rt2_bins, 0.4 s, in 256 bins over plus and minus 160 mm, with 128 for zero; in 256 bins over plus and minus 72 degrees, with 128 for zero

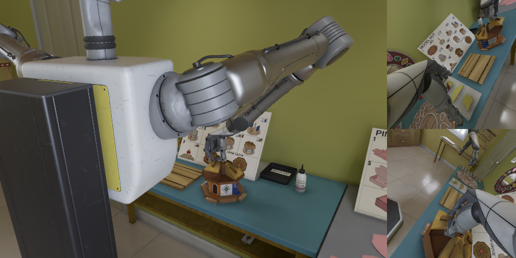R 509 -43 166, -7 0 -100, 12 99 -1, 0, tips 18 40 122, 20 62 124, 7 48 69, -11 46 60. L 498 405 221, 0 0 -100, -82 57 0, 104, tips 9 10 133, 25 -112 135, 6 -113 135, -11 -113 131. Base. Camera -395 -486 650, 81 48 -33, 50 -86 -3

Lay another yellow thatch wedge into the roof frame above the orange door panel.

0 127 128 117 128 128 128 255 128 128 128 128 128 128 128 128 128 128 128 128 128 127 128 128 128 128 0 128 128 128 128 128 128 128 128 128 128 128 128 128 128 128
